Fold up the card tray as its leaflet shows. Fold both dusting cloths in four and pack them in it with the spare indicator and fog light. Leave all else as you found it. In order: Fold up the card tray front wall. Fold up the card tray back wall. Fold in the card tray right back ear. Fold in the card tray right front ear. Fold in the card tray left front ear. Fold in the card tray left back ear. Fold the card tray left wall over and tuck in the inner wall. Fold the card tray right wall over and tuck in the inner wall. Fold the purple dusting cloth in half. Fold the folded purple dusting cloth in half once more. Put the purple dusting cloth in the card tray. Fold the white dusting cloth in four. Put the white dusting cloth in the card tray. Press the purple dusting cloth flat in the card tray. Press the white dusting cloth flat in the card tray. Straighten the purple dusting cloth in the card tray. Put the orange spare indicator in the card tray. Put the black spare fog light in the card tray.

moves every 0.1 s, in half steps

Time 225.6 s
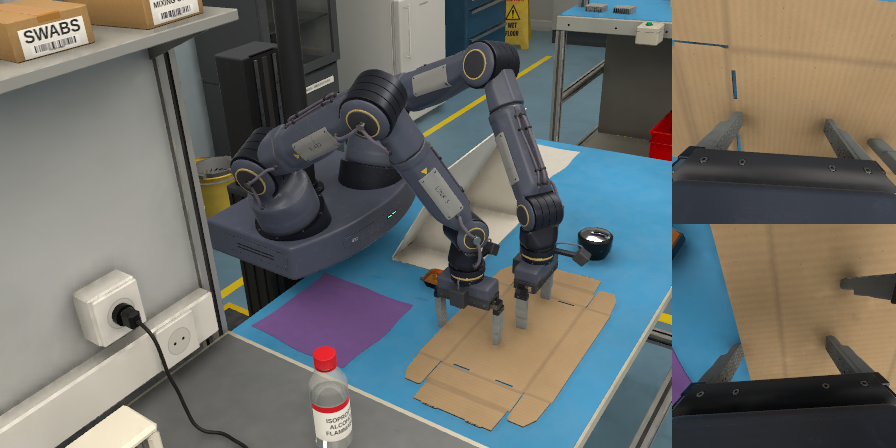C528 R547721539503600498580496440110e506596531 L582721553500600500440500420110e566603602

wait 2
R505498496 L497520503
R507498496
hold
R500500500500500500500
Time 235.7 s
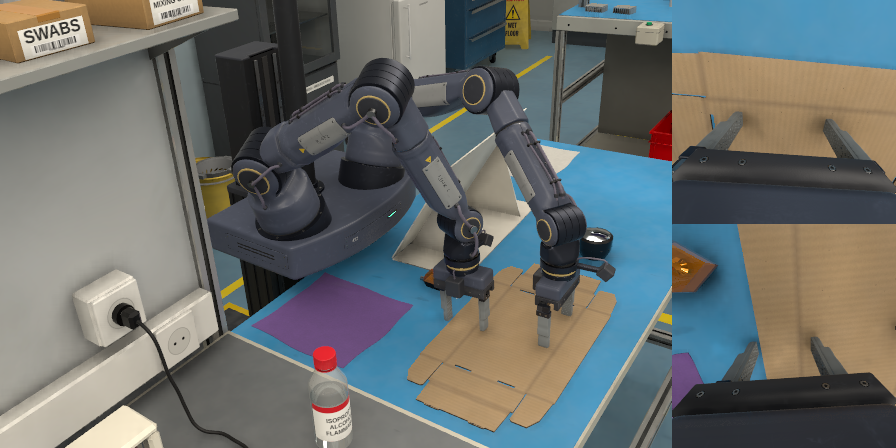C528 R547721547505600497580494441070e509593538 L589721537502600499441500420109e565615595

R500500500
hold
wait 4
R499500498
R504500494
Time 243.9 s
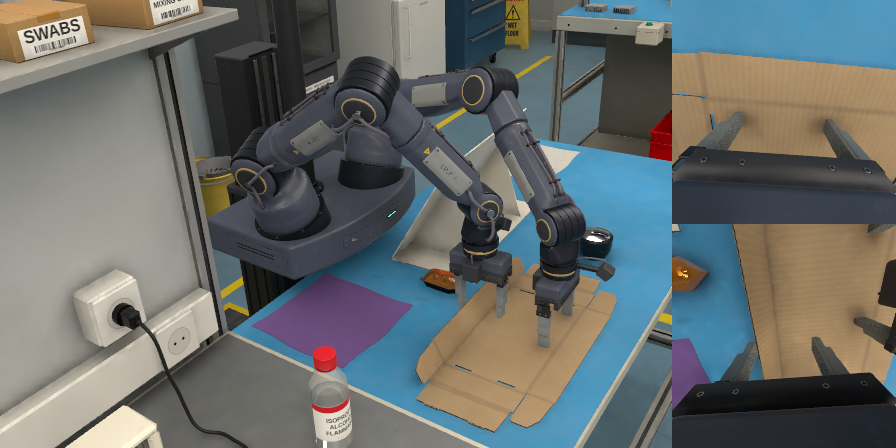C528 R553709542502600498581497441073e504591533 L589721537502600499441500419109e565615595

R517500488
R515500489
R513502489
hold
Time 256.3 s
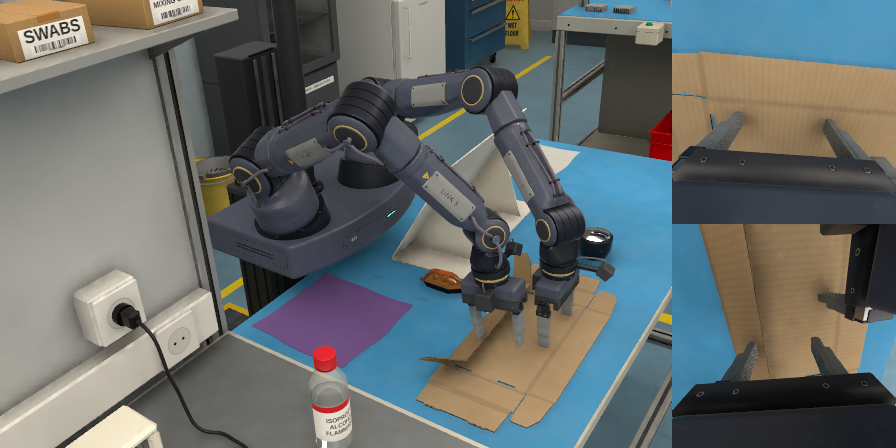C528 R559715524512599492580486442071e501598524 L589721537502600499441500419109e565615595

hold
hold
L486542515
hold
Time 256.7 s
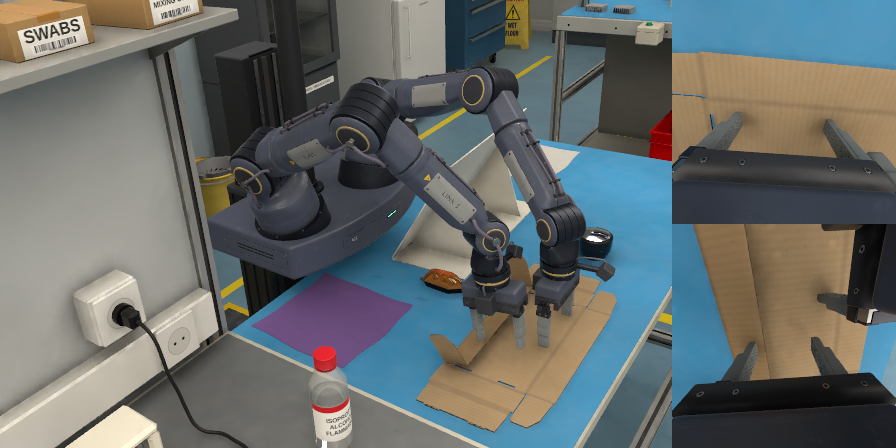C528 R560716524513599491580485442071e502599524 L589721537502600499441500419109e565615595

hold
hold
hold
hold
R503516497497500497500
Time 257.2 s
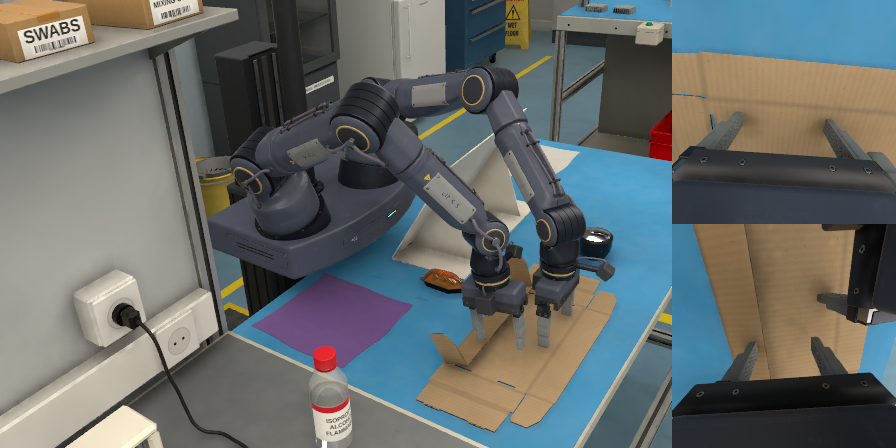C528 R560716524513599491580484442071e502599524 L589721537502600499441500419109e565615595

R503514497
R501506497
R498500501
R496492501
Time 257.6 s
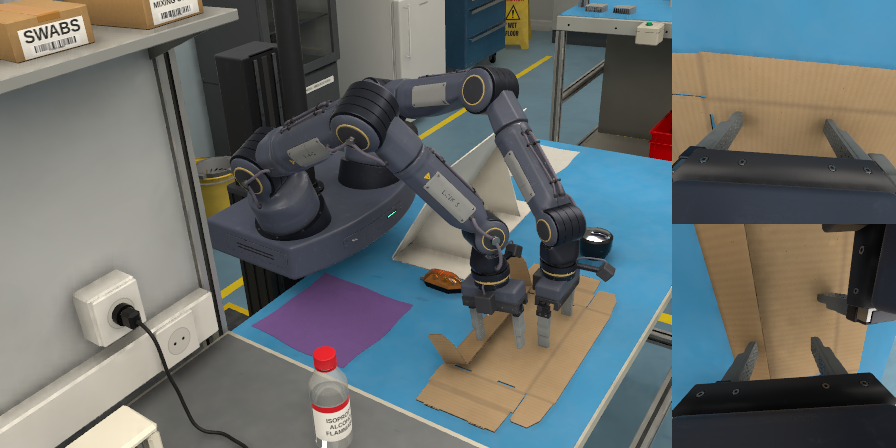C528 R559716524513599491580484442071e502598525 L589721537502600499441500419109e565615595

R493484504
R489482506
R488484508
R486486509
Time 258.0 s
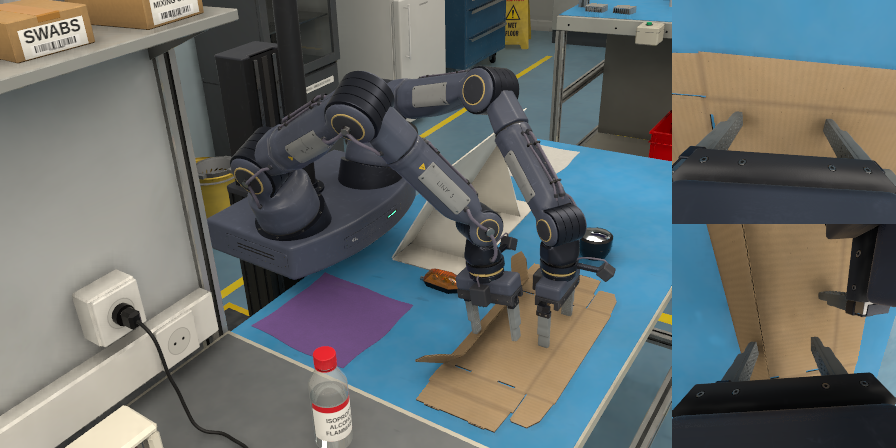C528 R557712525514599490580483442071e500594526 L589721537502600499441500419109e565615595

R485486511
R483488512
R482492515
R480496515
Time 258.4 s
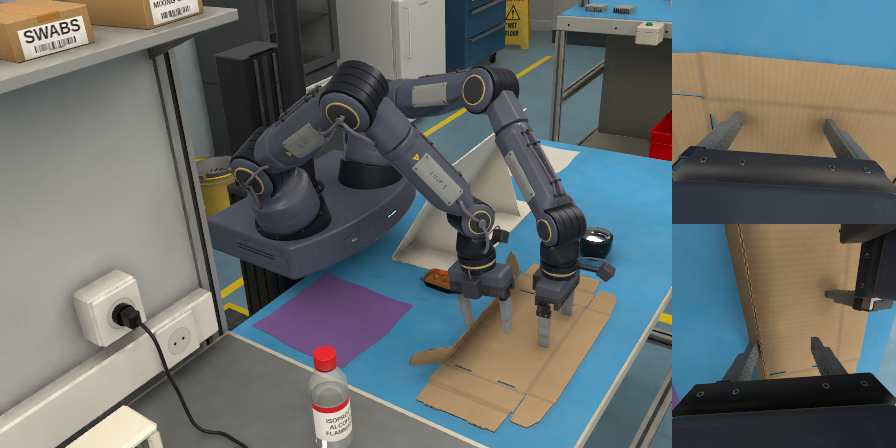C528 R554709528514598490580483442071e498590528 L589721537502600499441500419109e565615595

R480498515
R478500516
R480502515
R481504513
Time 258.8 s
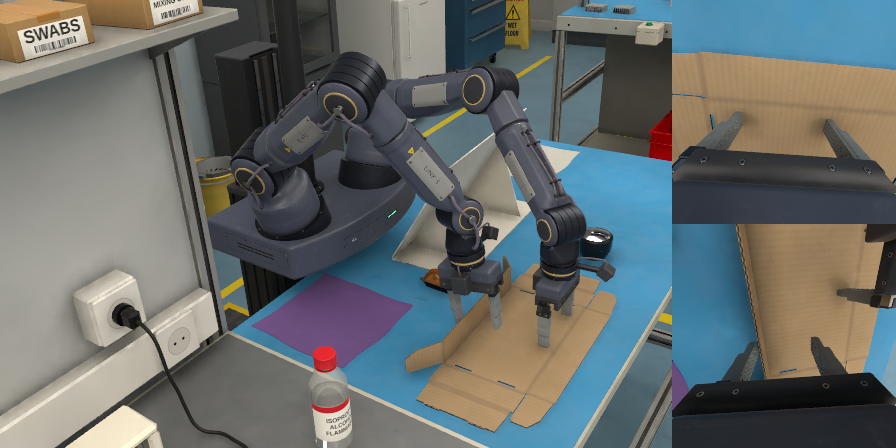C528 R550709530514598490580483442071e497587530 L589721537502600499441500419109e565615595

R485504511
R488504508
R492504507
hold
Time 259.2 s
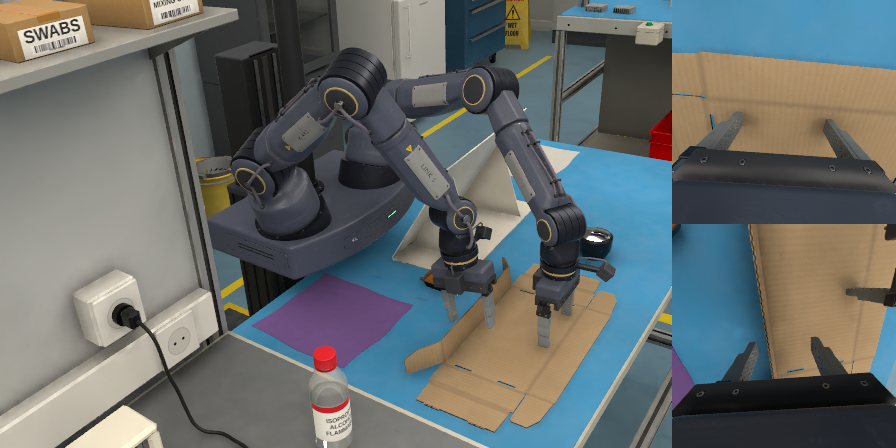C528 R547710533514598490580483442071e498586531 L589721537502600499441500419109e565615595

hold
hold
R497494499 L486538515
R497486497 L486532515
R494472496 L487522517
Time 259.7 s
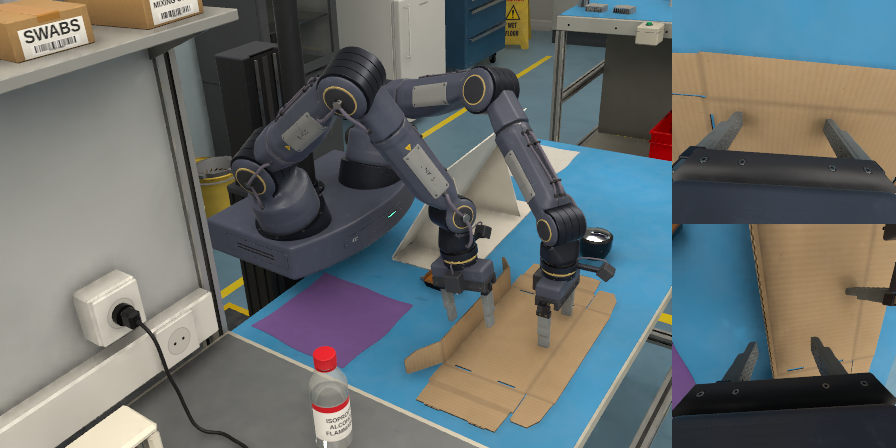C528 R547709532514598490580483442071e497585531 L589721537502600499441500419109e565614595

R495464491501502502500 L486512520
R503468478504502507500 L483498525
R514476466508500512500 L482488527
R524490458511500513500 L482484523
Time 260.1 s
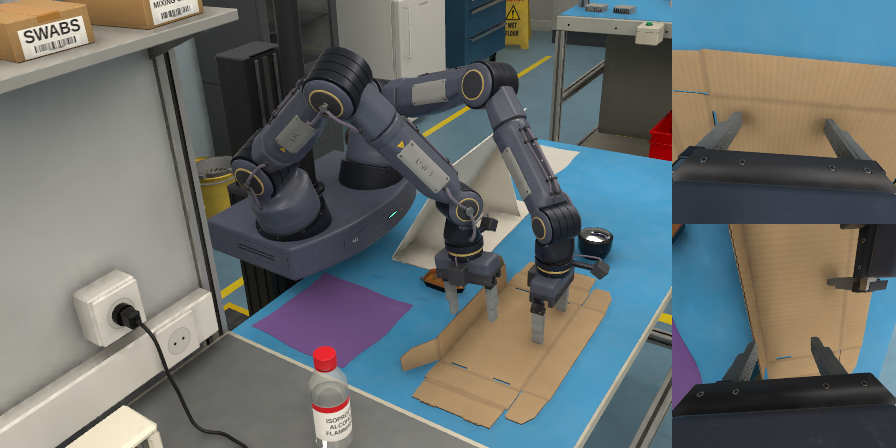C528 R548702528509599493580488441071e491585527 L587720541502600502441503420110e564611596

R528498459511500515500 L476486523
R533504461509500514500 L473492526
R540508463508500510500 L471494527
R544510468504500505500 L470496525
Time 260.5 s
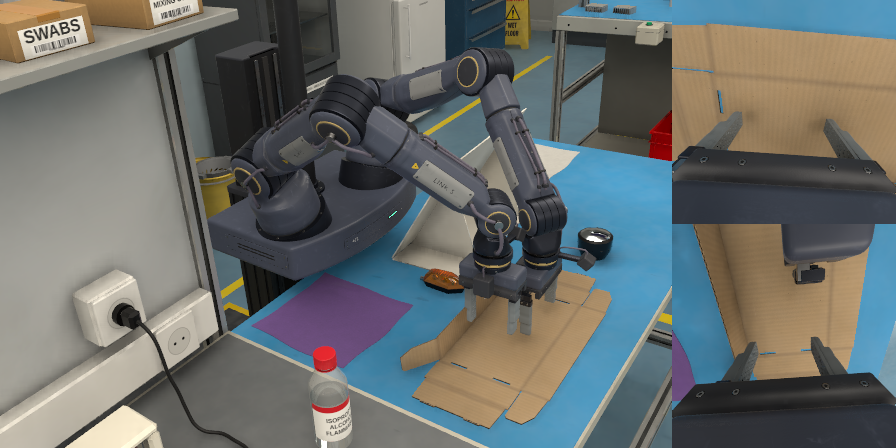C528 R555703519500600500581500441071e494595521 L582718546502600503440504420110e562604597

R547512471503500503500 L470498523
R550512474501500504500 L469498521
R550514474501500504500 L467500520
R549514475 L466500518
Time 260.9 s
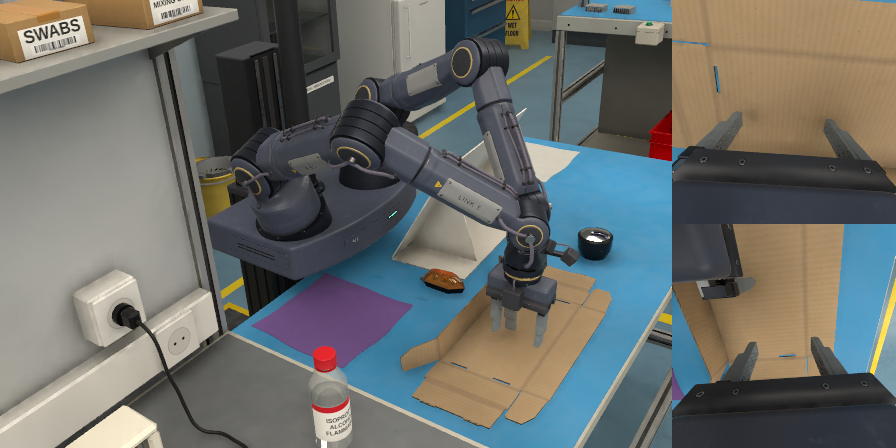C528 R566705513496600502581504441071e502605520 L575718550502600503440504420110e559600598

R549518477501500502500 L466500518
R550522485 L465502514
R549528494500500500500 L465504508
R546534504500500500500 L464504500
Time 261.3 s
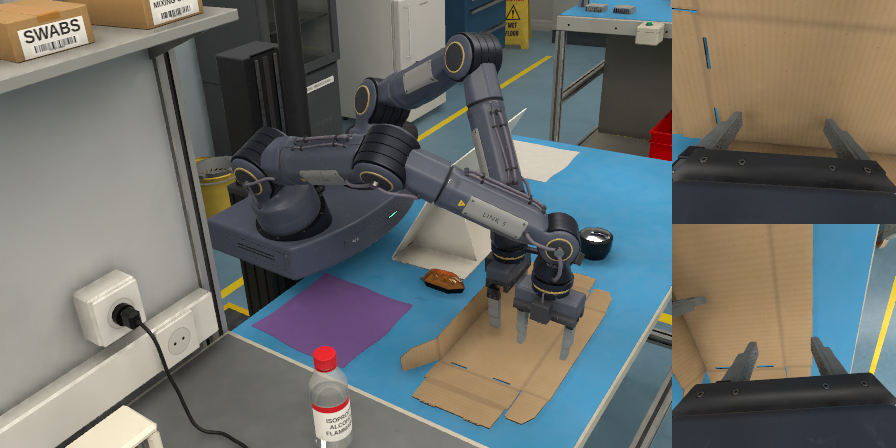C528 R576710509495600503580506441071e510617523 L568718552502600503440504420110e556597597

R542538511 L467504490
R535538511 L472508486
R527534510 L479510488
R513524506 L488510496
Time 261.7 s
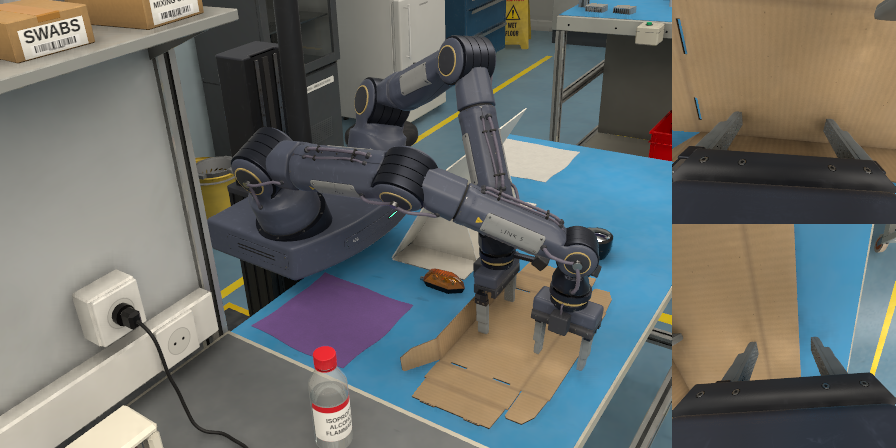C528 R584718511495600504580507441071e517629528 L562720550502600504440504420110e553598594

R504516505 L496508499
R499508503 L498506501
hold
hold
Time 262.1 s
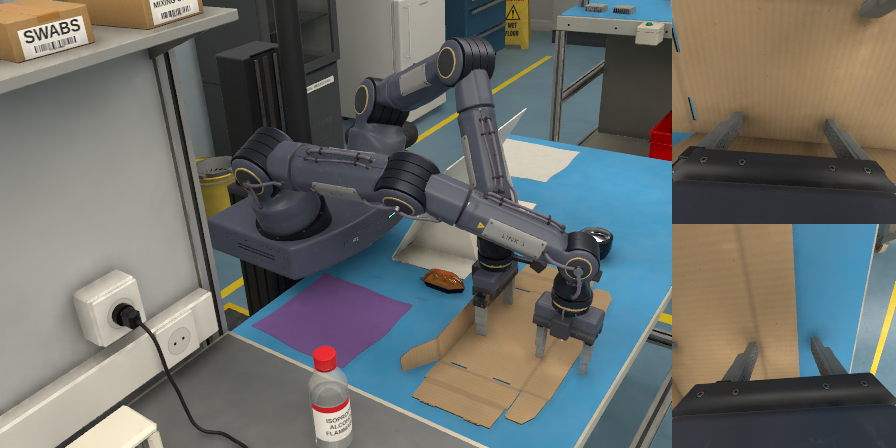C528 R585720511495600503580506441071e518631529 L562720550502600503440503420109e553599594

hold
R498498501
hold
R498496501
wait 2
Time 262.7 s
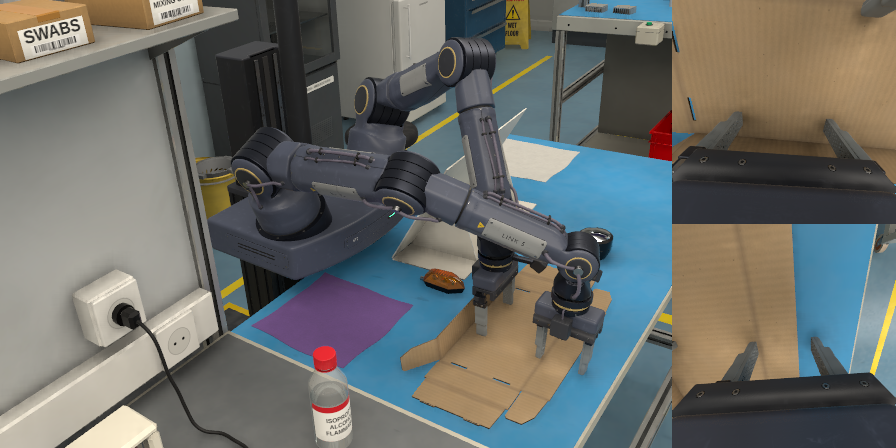C528 R585720511495600503580506441071e518631529 L562720549502600503440503420109e553599594

hold
L499506503
L499512503
L501518502
L501522502
L501526504
